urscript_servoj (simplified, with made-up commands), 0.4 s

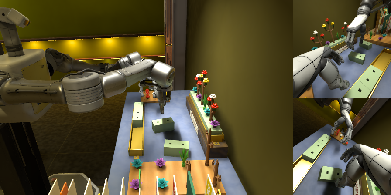R joints 88 44 -78 87 113 -53 -28, 694 -25 119, 0 0 -100, 13 99 0, 67, tips 12 9 134, 26 93 135, 7 92 135, -11 44 72. L joints 41 51 -30 120 64 -67 44, 630 141 111, -9 -41 -91, -92 39 -9, 62, tips 12 -12 134, 25 -89 136, 7 -90 135, -11 -44 71. Torso joints 629. Base. Camera 640 -918 586, -2 91 -42, 100 0 -5
right: servoj([1.5327, 0.7709, -1.3529, 1.5214, 1.9642, -0.9179, -0.4907])
right: rq_move(91)
right: set_thumb([0.012, 0.009, 0.134])
right: set_index([0.026, 0.093, 0.135])
right: set_middle([0.007, 0.092, 0.135])
right: set_ring([-0.011, 0.044, 0.072])
left: servoj([0.7131, 0.8873, -0.5275, 2.0936, 1.1148, -1.1631, 0.7742])
left: rq_move(103)
left: set_thumb([0.012, -0.012, 0.134])
left: set_index([0.025, -0.089, 0.136])
left: set_middle([0.007, -0.090, 0.135])
left: set_ring([-0.011, -0.044, 0.071])
set_torso([0.629])
set_base([0.000, 0.000, 0.0000])

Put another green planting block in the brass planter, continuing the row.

right: servoj([1.4510, 0.6541, -1.2527, 1.3204, 2.0548, -1.1205, -0.9015])
right: rq_move(90)
right: set_middle([0.006, 0.092, 0.135])
right: set_ring([-0.011, 0.044, 0.071])
left: set_thumb([0.013, -0.012, 0.134])
set_base([0.000, 0.000, 0.0004])
